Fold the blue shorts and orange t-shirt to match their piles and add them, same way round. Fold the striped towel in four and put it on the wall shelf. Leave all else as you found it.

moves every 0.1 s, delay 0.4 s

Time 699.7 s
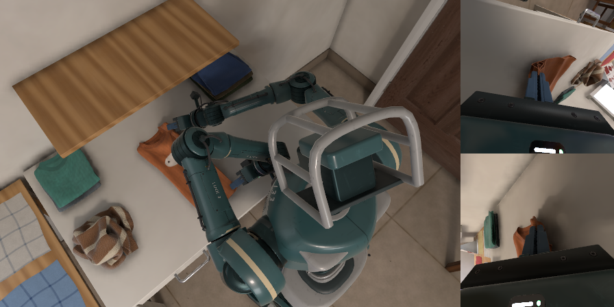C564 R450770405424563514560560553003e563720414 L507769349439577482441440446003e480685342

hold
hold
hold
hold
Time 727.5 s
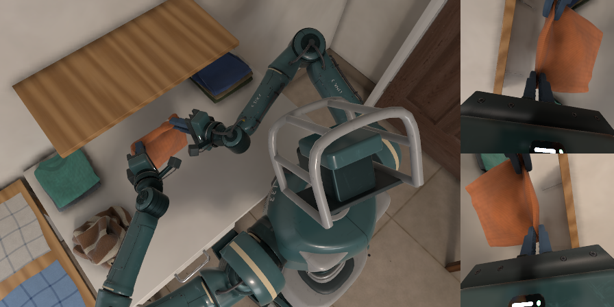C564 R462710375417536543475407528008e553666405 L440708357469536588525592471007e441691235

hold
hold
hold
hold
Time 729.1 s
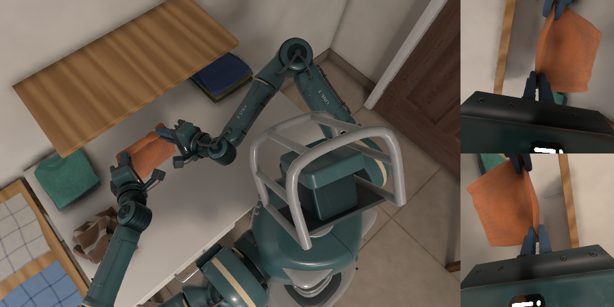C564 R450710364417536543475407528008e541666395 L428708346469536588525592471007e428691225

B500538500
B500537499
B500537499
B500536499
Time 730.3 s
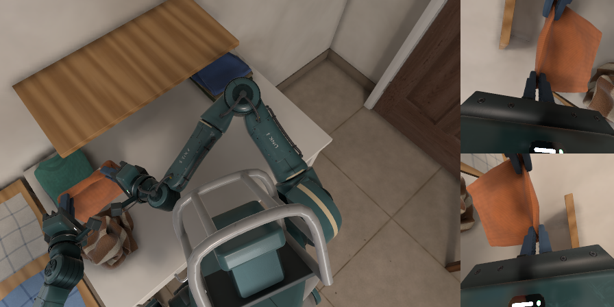C564 R416710335417536544475407528008e508666365 L395708317469536588525592471007e395691195

B500506500
hold
hold
hold
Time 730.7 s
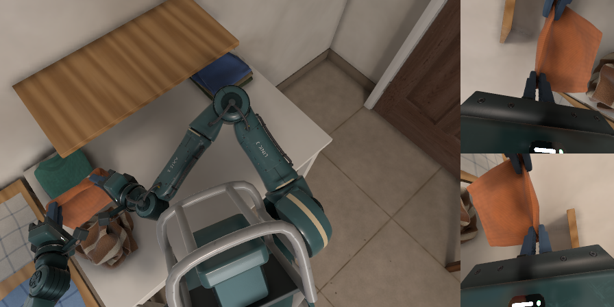C564 R411710330418536544475407528008e503666360 L390708313470536588525592471007e390691191

hold
hold
hold
hold
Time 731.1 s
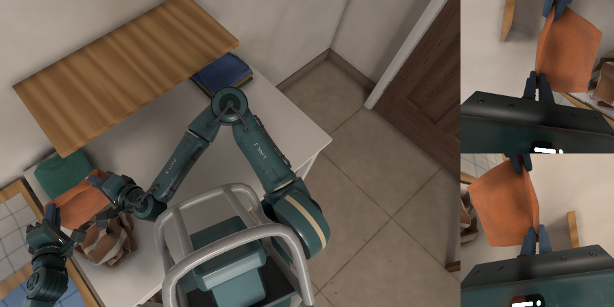C564 R411710330417536544475407528008e502666360 L390708312469536588525592471007e389691191

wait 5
R496500503502500502500 L496500503502500501500
R491500507503500503500 L490500507504500503500
R485501512505500505500 L485502511505500505500
R482502515507501506500 L482503514506501506500
R481503515507501506500 L481504515507501506500
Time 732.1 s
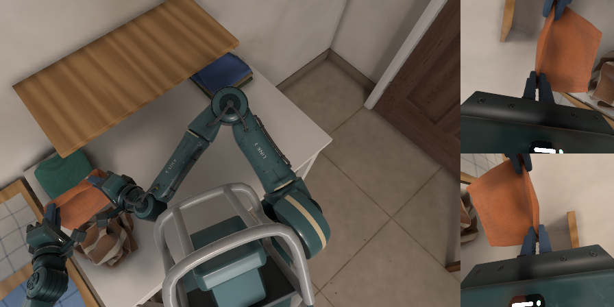C564 R411710330417535544475407528008e502666360 L390708313469535588525593471007e389691191

R482503514506500506500 L483504514507501506495
R487503511504500505500e496507500 L488504512505501505500e496518508
R491503509503500503500e496503498 L491503508503500503500e498527506
R492503507503500502500 L492504506502500502500e500530505
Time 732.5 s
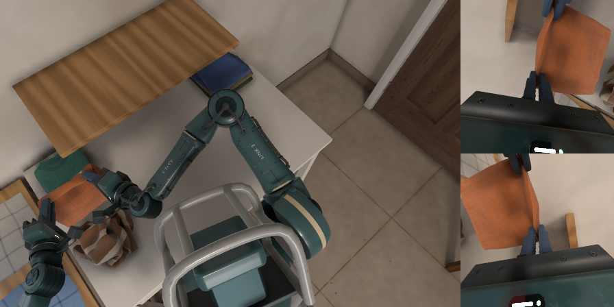C564 R404711336416525547482404520008e499670360 L383709318468526591518596479007e387693194

R492503507503500502500 L492503506503500502500e501529505
R492505507502500503500 L492505508503500503500e502534507
R491507508503500503500 L491507509503500503500e504540509
R489508509504500503500 L489509509504500503500e507542510
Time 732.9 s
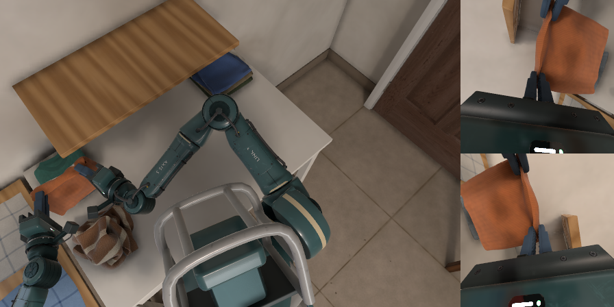C564 R399712340414517549488402514008e497672359 L378710323467518593512598485005e386702197

R488510511504500503500 L487511510505499504500e510543512
R487514512504500504500 L486514512505499504500e512544515
R485514513504500504500 L485514513504500503500e511537516
R485512514503500503500 L485512514503500502500e508526516
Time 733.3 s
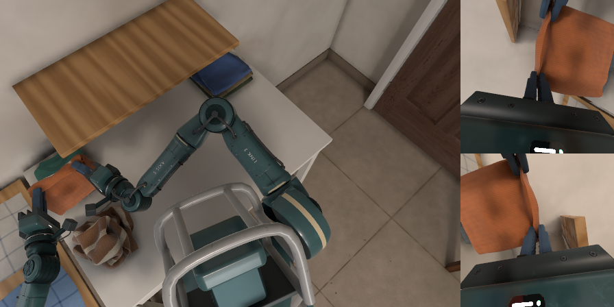C564 R395715344414512549492401509008e495676359 L374713326467513594508599489005e388718201

R486507515 L486507515502500502500e504516517
R486504516501500500500 L486504516e501510518
R485502517 L485502516e499506519
R485501517 L485501516e499504520
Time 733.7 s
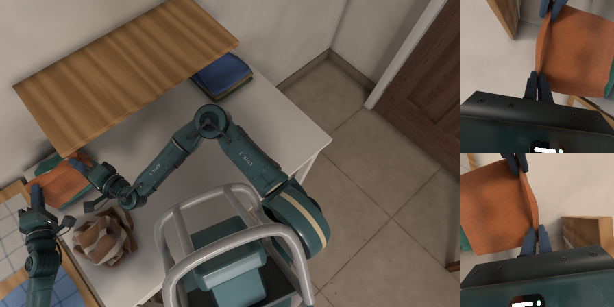C564 R389720349413504550497400504008e492683358 L367719331466505594503600496005e392733207

R485501517 L485501517e499503520
R485500517 L484501517e499502521
R485500517 L484501517e498501521
R484500518 L484500518
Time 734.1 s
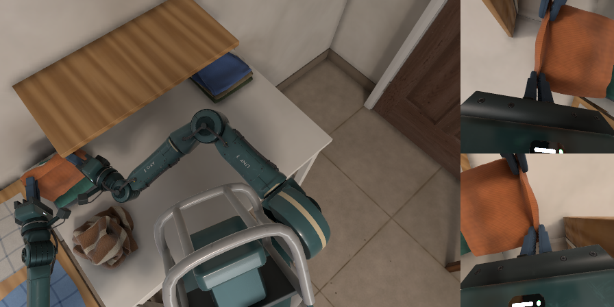C564 R382722357413503550498400502008e490685357 L361720338466504594502600497005e392737215

R484501518 L484501519
R484500518499500500500 L484501519
R484500519 L484501519500500499500
R484499519 L483500518499500499500
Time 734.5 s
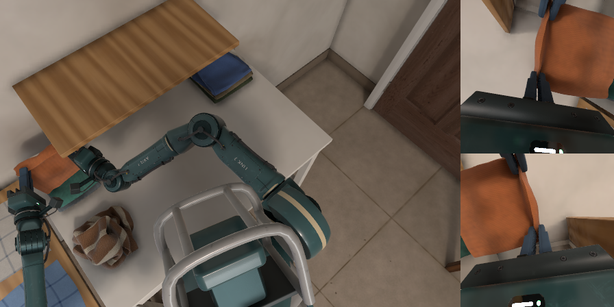C564 R376723364413503550498400503008e488688355 L354721346466504594502600497005e391736224

R487500516500500499500 L486500516
R490500512 L490500512
R494500507 L495500506
L498500502
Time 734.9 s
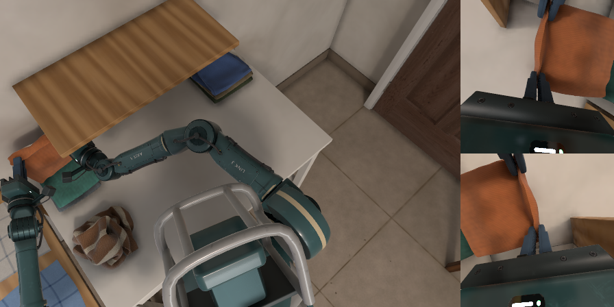C564 R368723373414504550498400503008e485693352 L347721355466504594503600497005e388730233

hold
hold
hold
hold
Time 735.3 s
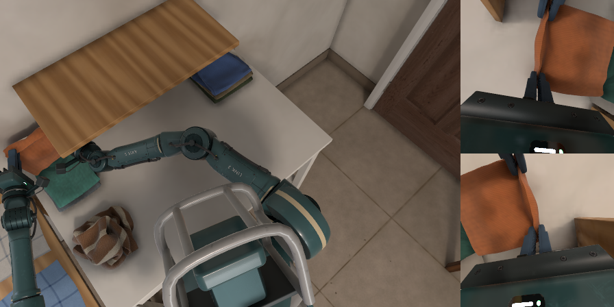C564 R365723377414505550497400503008e483695350 L343721359466505594503600496005e387727237

hold
L501500500
hold
hold
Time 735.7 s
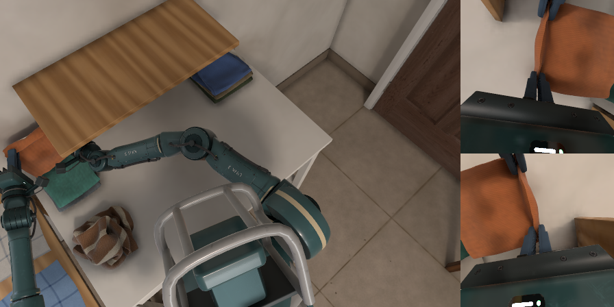C564 R365723377414505550497400504008e483695350 L343721359466505594503600496005e387727237

hold
hold
hold
hold
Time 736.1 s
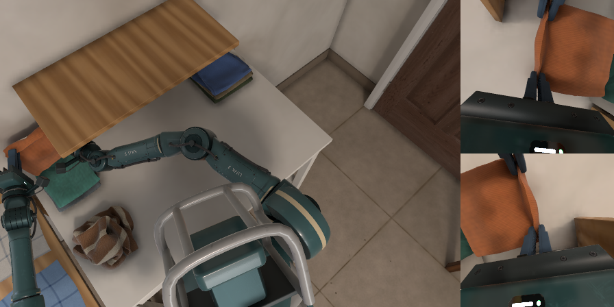C564 R365723377414505550497400503008e483695350 L344721359466505594503600496005e387727237

hold
hold
hold
hold
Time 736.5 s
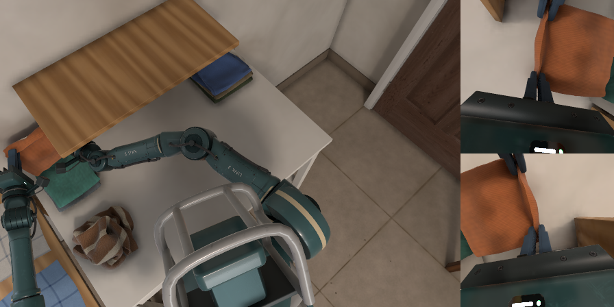C564 R365723377414505550497400503008e483695350 L344721359466505594503600496005e387727237

hold
hold
hold
hold
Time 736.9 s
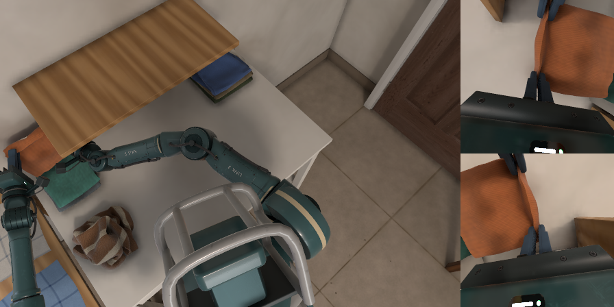C564 R365723377414505550497400503008e483695350 L344721359466505594503600496005e387727237

hold
hold
hold
hold
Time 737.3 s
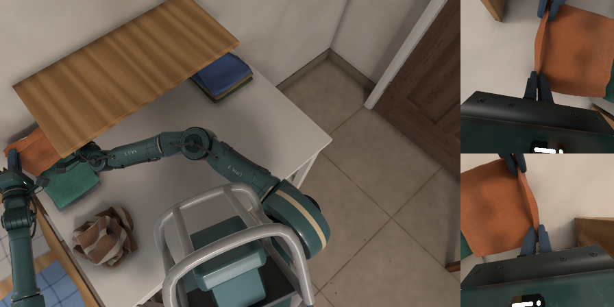C564 R365723377414505550497400503008e483695350 L344721359466505594503600496005e387727237

hold
R499504500498499499500 L499504500499499499500
R497508500496499497500e497500497 L497508500497499497500
R496513500495499496500e496501495 L496513499495499496500
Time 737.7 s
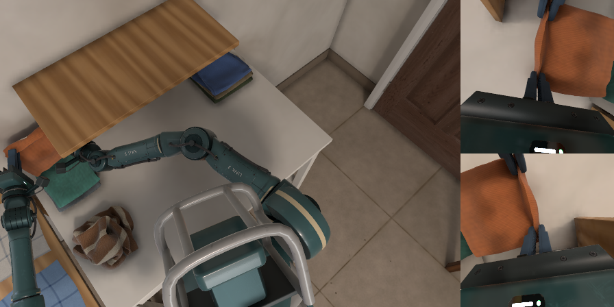C564 R365723377414505550497400503008e483695350 L344721359466505594503600496005e387727237

R496516498495499495500e496502494 L496515497494498495500
R498518498494499494500e498501497 L499518497494498495500e500500500
R501516498494499494500 L502516496494499495500e499500498
R505515495494500495500 L504515494494500495500
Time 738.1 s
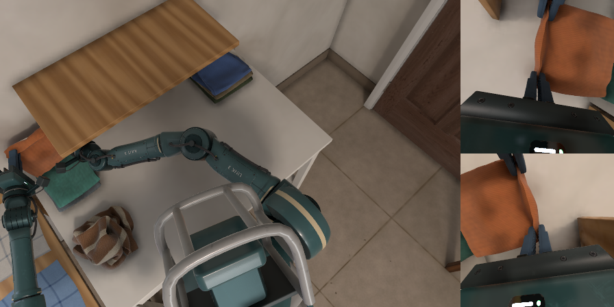C564 R364725377413509549494400507008e482695349 L343723359466509594506600493005e387726237

R507514492494500495500 L507514492494500494500
R509513490494500495500 L509513490494500494500
R510514490494500494500 L510513489494500495500
R511514488494500494500 L511513488494500495500
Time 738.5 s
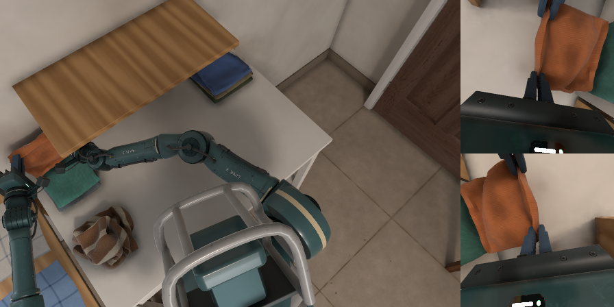C564 R364733376414520546486402516008e482695349 L343731358465520591514598484005e387726236

R511513487494500495500 L512513487494500495500
R512512488494500495500e504491504 L512513487494501495500
R511513488494500495500e502492502 L512513487494501494500
R510514488494501495500e502494501 L511513488494500494500
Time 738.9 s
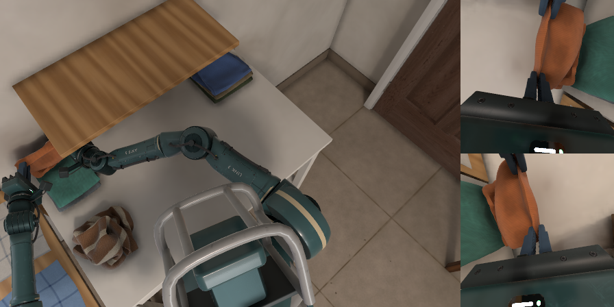C564 R368738371416531544478406525008e484692351 L347737353467531589521595476005e387727231

R510514489494500494500 L510513489494500495500
R510513490494500494500 L509513490494500495500
R510514490494500495500 L509514490494500494500
R509514489494500495500 L509513489494500494500
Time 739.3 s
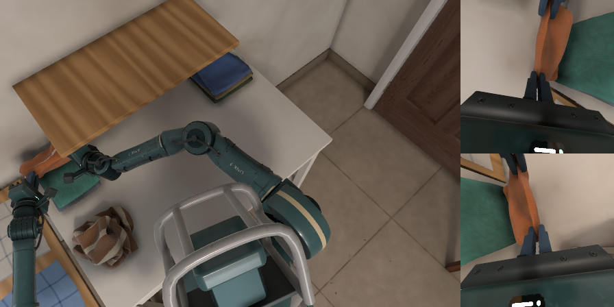C564 R373744366418541541472410533008e485690352 L352742347470541586529590467005e386726227

R509513489494500494500 L510513489494500495500
R509512489494500494500 L510513489494500495500
R510513490494500495500 L510513489494500495500
R510513489494500495500 L510513489493500494500
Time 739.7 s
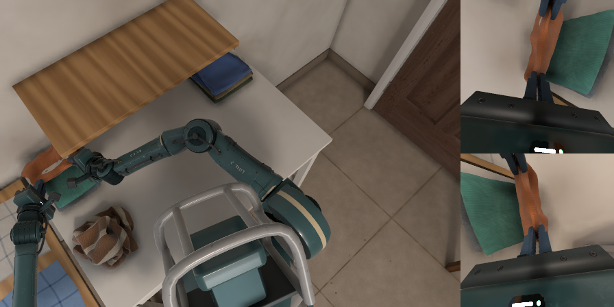C564 R377750361422551537465416541008e486688353 L356748343474551582536584459005e386726224

R510513489494500494500e500496499 L510513489493500494500
R510513489494500494495e498497498 L510512489494500495500
R509512489495500495500e501498500 L509511489494500495500
R508510491496500496500 L508509491495500495500
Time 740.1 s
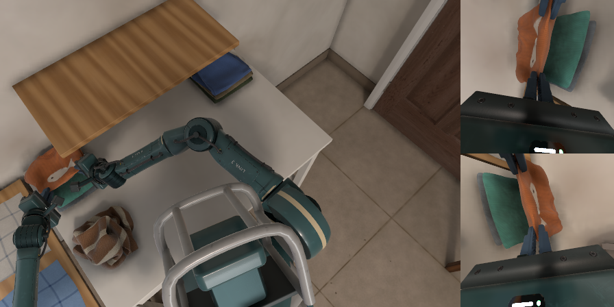C564 R381755356427560532458423548008e487688354 L360754338478560577542577452005e386725221

R506508494496500497500 L506507493496500497500
R503505496
R501501499499500499500 L501502499
L500501500500500499500
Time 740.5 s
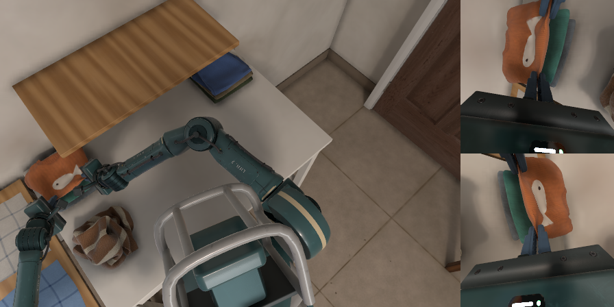C564 R385760352431568527453431554005e487687354 L364759333483568571548569446005e386725220

hold
L500500500
hold
hold
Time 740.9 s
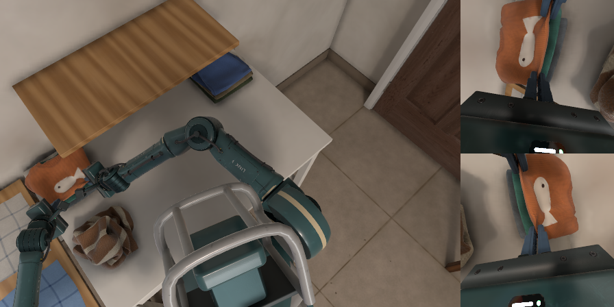C564 R386762350433570525451433556005e487687354 L365760332484570570549567444005e386725219

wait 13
R500500500500500500509 L500500500500500500510
L500499500500500500503
R500499499500500500510 L501499499500500500503
R501498499500500500507 L501498499
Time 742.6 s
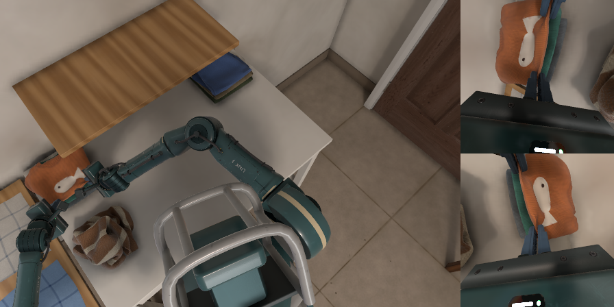C564 R386762350433570525451433556005e487687354 L365760332485570570549567444005e386725219

R501497499500500500508 L500497499500500500510
R501497500 L500496500
R500497499500500500509 L501497500500500500506
R500497499 L501497499
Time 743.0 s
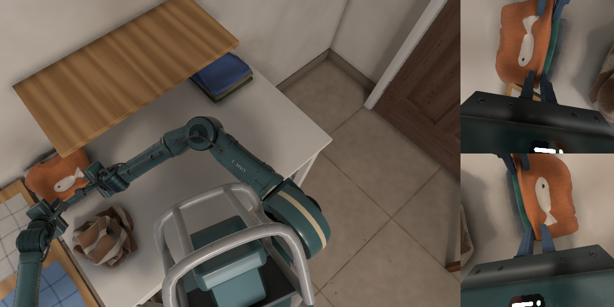C564 R386762350433570525451433556014e487687354 L366760332484570570549567444014e386725219

hold
hold
hold
hold
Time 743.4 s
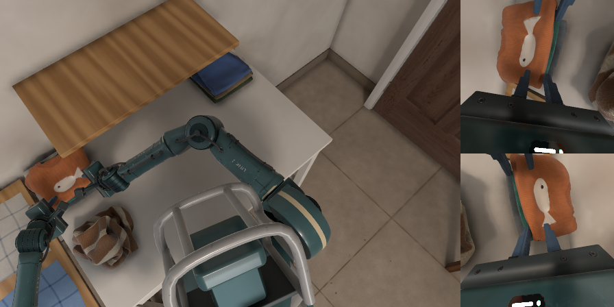C564 R387760350433570525451433556028e487686354 L366759331484570570549567444028e386724219

hold
R504496499500500500505 L501496497500500500505
R508491497500500500513 L502491492500500500513
R512485495 L503486487
R516483494500500500505 L505483485500500500508
R517481495e512479505 L505481484
